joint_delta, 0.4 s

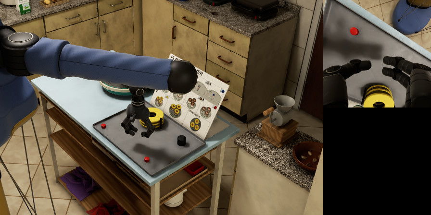R joints 88 75 -119 126 -64 -18 41, 479 -456 78, 0 1 -100, -11 99 1, 26, tips 0 -25 159, 15 23 160, -15 23 160. Torso joints 898. Base. Camera -885 -1337 1393, 71 40 -58, 49 -87 1

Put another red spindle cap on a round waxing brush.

R466591497493532482503499t500500500i500500500m500500500
